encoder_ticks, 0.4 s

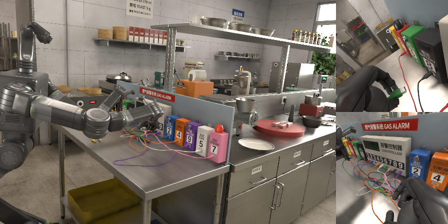R joints 80 19 -69 56 114 -64 -5, 576 16 133, -48 47 -74, 71 71 0, 14, tips 17 27 106, 17 67 108, 6 43 74, -10 40 66, -22 39 59. L joints 55 -16 38 95 -82 -90 53, 473 467 111, 8 19 -98, 33 -93 -16, 11, tips 14 -34 124, 23 -60 125, 6 -60 124, -10 -43 55, -22 -42 50. Torso joints 249. Base. Camera 356 -1330 526, 25 94 -21, 97 -25 6
2953,2262,1262,2691,3350,1318,1991,14,17,27,106,17,67,108,6,43,74,-10,40,66,-22,39,59,2669,1868,2486,3126,1110,1019,2656,11,14,-34,124,23,-60,125,6,-60,124,-10,-43,55,-22,-42,50,249,0,0,2048

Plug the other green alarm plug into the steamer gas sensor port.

2954,2262,1261,2692,3350,1318,1992,13,17,26,106,17,67,108,6,43,74,-10,40,65,-21,39,59,2649,1907,2476,3122,1148,1007,2656,0,16,-61,113,21,-47,120,6,-50,119,-11,-42,56,-22,-42,50,248,0,0,2048
